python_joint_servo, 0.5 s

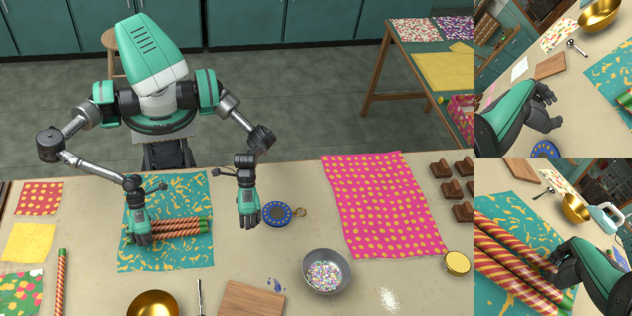R joints 114 41 -105 103 -118 64 -111, 597 -102 884, 0 0 -100, 100 4 0, 18, tips 15 29 124, 21 62 126, 4 62 125, -12 61 122, -28 58 109. L joints 73 38 -33 91 47 -91 21, 642 238 970, -1 0 -100, -99 11 1, 33, tips 15 -23 124, 21 -70 126, 4 -71 125, -13 -71 122, -27 -74 109. Torso joints 173. Base. Camera 1478 26 2270, -65 14 -75, 20 98 1
right.servo_j([1.993, 0.716, -1.826, 1.802, -2.051, 1.118, -1.937])
right.gripper.move(0.018)
right.move_thumb(0.015, 0.029, 0.124)
right.move_index(0.021, 0.062, 0.126)
right.move_middle(0.004, 0.062, 0.125)
right.move_ring(-0.012, 0.061, 0.122)
right.move_little(-0.028, 0.058, 0.109)
left.servo_j([1.278, 0.665, -0.573, 1.587, 0.824, -1.595, 0.368])
left.gripper.move(0.033)
left.move_thumb(0.015, -0.023, 0.124)
left.move_index(0.021, -0.070, 0.126)
left.move_middle(0.004, -0.071, 0.125)
left.move_ring(-0.013, -0.071, 0.122)
left.move_little(-0.027, -0.074, 0.109)
torso.move(0.173)
base.move(0.000, 0.000, 0.000)

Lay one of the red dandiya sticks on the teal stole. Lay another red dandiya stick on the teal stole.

right.servo_j([1.991, 0.701, -1.826, 1.793, -2.062, 1.145, -1.889])
right.gripper.move(0.003)
right.move_thumb(0.015, 0.054, 0.115)
right.move_index(0.020, 0.047, 0.121)
right.move_middle(0.005, 0.057, 0.123)
right.move_ring(-0.012, 0.057, 0.120)
right.move_little(-0.027, 0.058, 0.109)
left.move_thumb(0.015, -0.022, 0.124)
left.move_little(-0.027, -0.073, 0.109)
